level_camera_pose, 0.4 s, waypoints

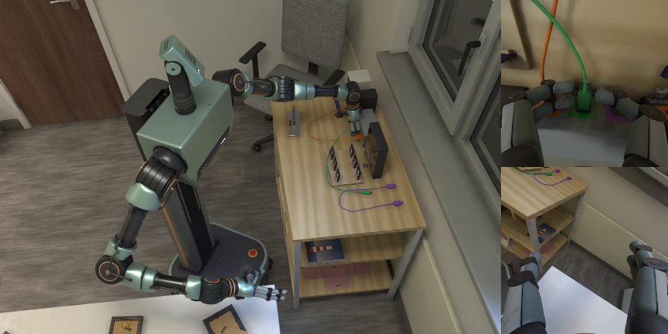R -35 1416 638, 82 49 29, 51 -38 -77, 126, tips 0 -75 146, 12 74 147, -12 74 147. L 373 1518 1444, 10 99 -3, -9 4 99, 28, tips 0 23 129, 12 -22 130, -12 -22 130. Base. Camera 1558, -6 77 63, 100 8 0
R491854410582549529551462423126t500500500i500500500m500500500 L593879611510599497491504599028t500500500i500500500m500500500 B500500500

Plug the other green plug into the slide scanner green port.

L593878611510599497491504599028t500499500
